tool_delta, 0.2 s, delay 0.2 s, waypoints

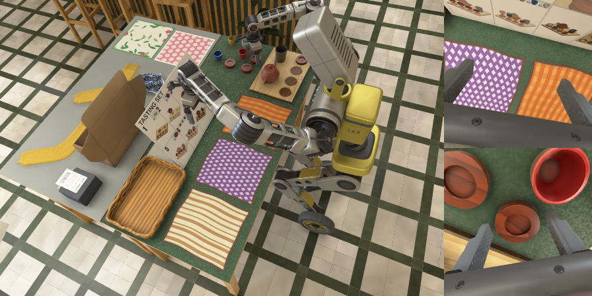R 65 1158 1261, 7 100 2, -28 0 96, 71. L -187 966 774, 0 100 0, 41 0 91, 110. Base. Camera 1186, -8 85 52, 100 10 0

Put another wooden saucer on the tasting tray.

R500500508 L500500500 B499500500
